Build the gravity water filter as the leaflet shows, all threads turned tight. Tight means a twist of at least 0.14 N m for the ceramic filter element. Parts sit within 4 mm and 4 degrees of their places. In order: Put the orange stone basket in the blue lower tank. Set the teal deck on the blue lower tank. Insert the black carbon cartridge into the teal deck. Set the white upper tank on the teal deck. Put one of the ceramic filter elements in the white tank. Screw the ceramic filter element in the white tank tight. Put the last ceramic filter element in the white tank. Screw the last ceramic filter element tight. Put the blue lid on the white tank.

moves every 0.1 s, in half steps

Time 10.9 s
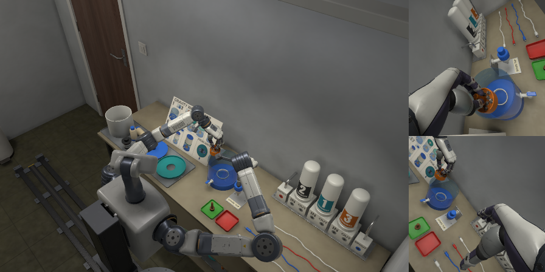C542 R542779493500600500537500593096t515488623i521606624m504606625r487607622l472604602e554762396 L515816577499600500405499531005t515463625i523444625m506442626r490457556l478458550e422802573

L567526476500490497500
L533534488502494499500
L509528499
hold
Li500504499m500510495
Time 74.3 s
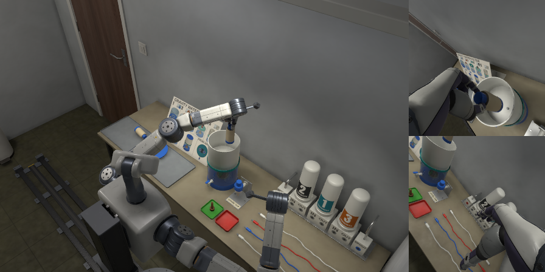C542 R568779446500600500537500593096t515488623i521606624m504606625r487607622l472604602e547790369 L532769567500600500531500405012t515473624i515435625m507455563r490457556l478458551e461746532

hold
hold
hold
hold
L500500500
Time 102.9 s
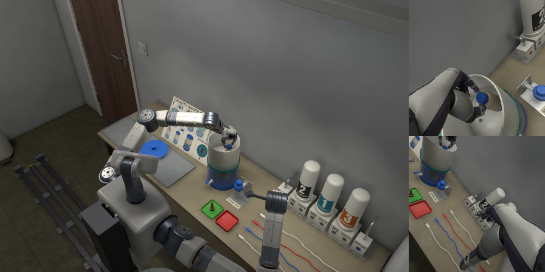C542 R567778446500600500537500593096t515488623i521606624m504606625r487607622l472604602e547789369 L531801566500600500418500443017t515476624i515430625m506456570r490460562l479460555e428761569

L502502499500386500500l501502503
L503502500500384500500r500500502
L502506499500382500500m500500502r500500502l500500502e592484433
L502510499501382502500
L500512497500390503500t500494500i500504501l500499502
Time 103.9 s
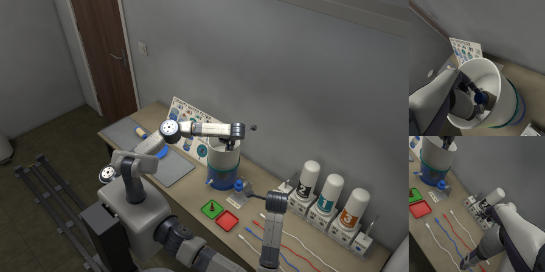C542 R567779446500600500537500593096t515488623i521606624m504606625r487607622l472604602e547789369 L531804567500600501540501408012t514473625i515435626m507457574r490460566l479461560e458759545

Lt502481494i502516494r500500497
Li502515495m500500497l501500497
Lt502482495m500500497r500500497
L500502500497508500500t502481495i502517495m500500497r500500497l501499497
L500506500497526500500i502518494m500500497
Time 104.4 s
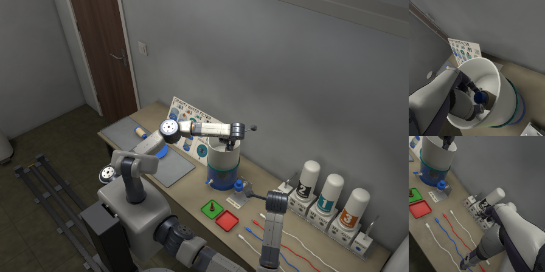C542 R567779446500600500537500593096t515488623i521606624m504606625r487607622l472604602e547789369 L531804566500600500536500407011t515472624i515435625m507457569r491460561l479460555e458759546

L500512500500548500500t502481494i503518494m500500497r500500497l500500498
L498516501500574500500i503519494m500500497r500500497l500500498
L501520502500594500500
L501520502498602501500m500500497r499499498l500499498e418502567
L501520502498604501500e418510561
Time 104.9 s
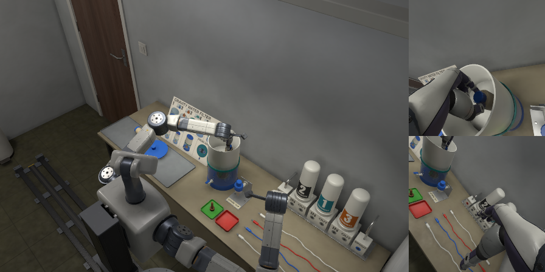C542 R567778446500600500537500593096t515488623i521606624m504606625r487607622l472604602e546789369 L531804566500600501467501406010t516471624i515435625m507456565r490460558l479460553e443758559

L501522502498604501500e422522556
L500522500498596501500t500482495m500499499r500499499l500499499e435532547
L500522500498578501500e453532534
L500522500498562501500e466530525
L500522500498556501500m500499499r500499499e472530520
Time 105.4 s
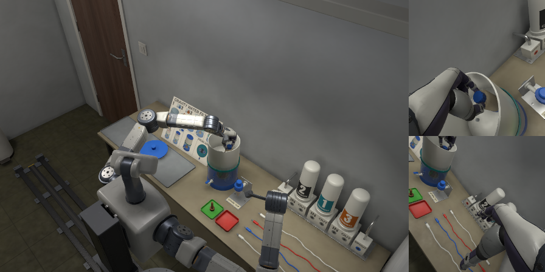C542 R567778446500600500537500593096t515488623i521606624m504606625r487607622l472604602e546789369 L531804567501600501414501449011t515471624i515434625m507456563r490459557l478458552e428762569

L500520500500558503500
L500520503500558503500
L500520503500558503500r499498499
L500522503497558502500
L500520503498552501500
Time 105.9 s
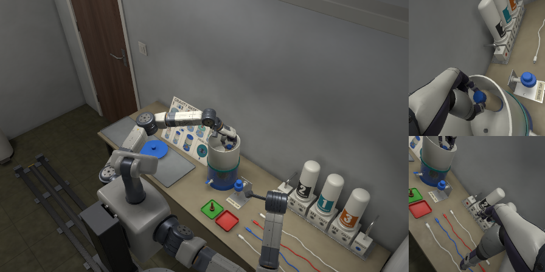C542 R567778446500600500537500593096t515488623i521606624m504606625r487607622l472604602e547789369 L531804567501600500400501496011t516471624i515434625m507455562r490457556l478458551e426769572

L500520503498530501500
L500522500500512503500
Lt497483495
L500520500
hold
L501520502500510503500
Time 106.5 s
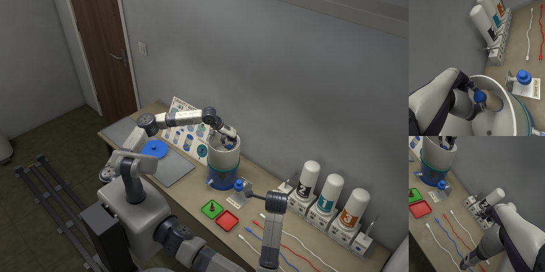C542 R567778446500600500537500593096t515488623i521606624m504606625r487607622l472604602e547789369 L531804567502600500400502504011t517471624i515434625m507455562r489457556l478458551e426771572

L501522504500520503500
L501522504500526503500t496483495i504521493
L502522503500526503500
L501520502500520503500e510506497
Lt495482495
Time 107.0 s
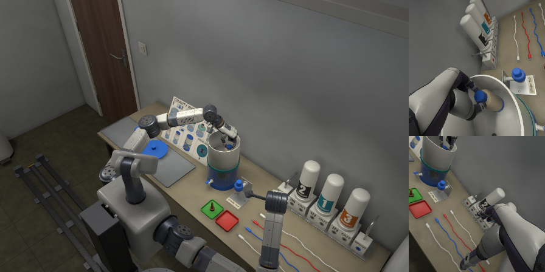C542 R567778446500600500537500593096t515488623i521606624m504606625r487607622l472604602e547789369 L532804568502600500402502522011t517471624i515435625m507455562r489457556l478458551e428773571

hold
hold
L498520501499486506500
L497518500499472506500
L497514500501466504500
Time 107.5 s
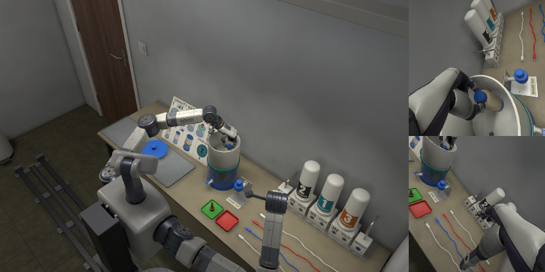C542 R567778446500600500537500593096t515488623i521606624m504606625r487607622l472604602e546789369 L532804567501600500401501510011t514471624i516435625m507455562r489457556l478458551e427772571

L498512501500472503500t497486496i502515496
L497510502500484503500t501495499i501505499
Lt503501500i500499500
Lt503504500i500497500
L500510503t502506500i499496500
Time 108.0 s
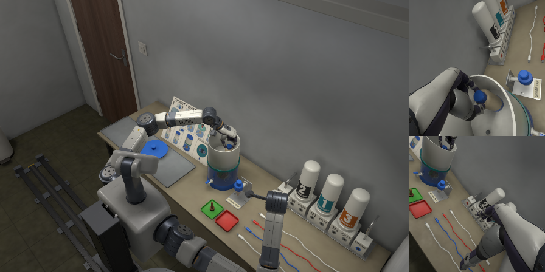C542 R567779446500600500537500593096t515488623i521606624m504606625r487607622l472604602e547789369 L531805567501600500400501500014t514473624i516433625m507455562r489457556l478458551e426770572

Lt501507500i499495500m500501505r500502504l500501502
Lt500504500i499494500m500502507l501502505
Li499494500m499501508r500502507l500501504
L500502500m499500506r500500504
L500484500i500499500m500500505r500500502l500500502
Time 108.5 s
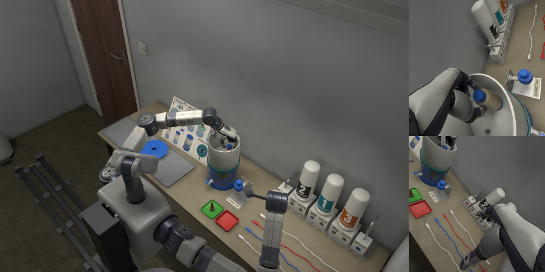C542 R567779446500600500537500593096t515488623i521606624m504606625r487607622l472604602e547789369 L531805568500600500400500500022t515478624i515425625m506456571r490459562l478460556e426770572

L497460500500498500500i500502500m500500502r500500502
L489430508i500503500m500500502
L476410518500496500500t500501500i500501500r500501503l501501503e486454495
L446412539500492500500r500500502
L417436555500488500500
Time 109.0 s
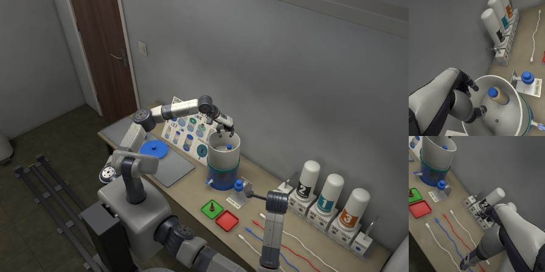C542 R568779446500600500537500593096t515488623i521606624m504606625r487607622l472604602e547790369 L524787573500600500400500496022t515479624i515427625m506457574r490460565l479461559e423762571

L394470572500486500500r500500501
L387498576500484500500i500501500e394510524
L387524576500484500500e394516520
L391538574500484500500
L394552572498486501500
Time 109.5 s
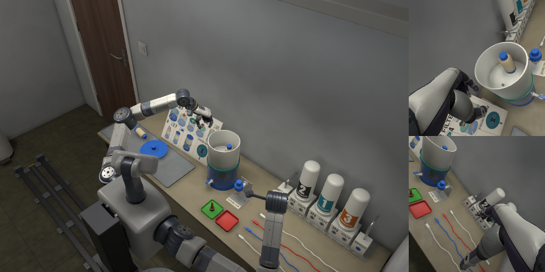C542 R567779446500600500537500593096t515488623i521606624m504606625r487607622l472604602e547790369 L496790591501600500402501482022t515479624i515427625m506457574r490460566l479461560e397765577

L398560571498486501500
L400564570501486502500
L400568567501486502500e411530490
L404570565500486500500
L402570566500486500500
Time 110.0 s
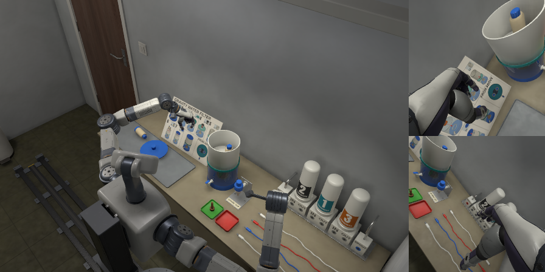C542 R567779446500600500537500593096t515488623i521606624m504606625r487607622l472604602e546789369 L471807609501600500405501470022t515479624i515427625m506457574r490460566l479461560e374775576

L402570566500486500500
L403570567500486500500
L403572567500486500500
L402570566500486500500
L402570566500486500500
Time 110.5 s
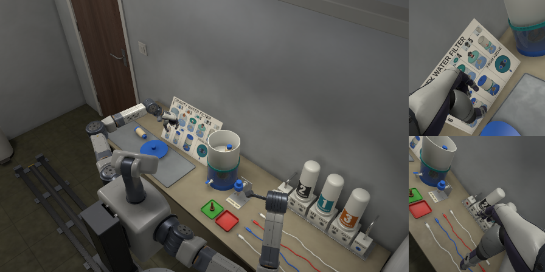C542 R567779446500600500537500593096t515488623i521606624m504606625r487607622l472604602e546789369 L446825626501600500409501459022t515479624i515427625m506457574r490460566l479461560e358782570

L400570567501486502500
L402570566501486502500
L400570567500486500500e477508489
L402570566500486500500e488506494
L402570566500486500500
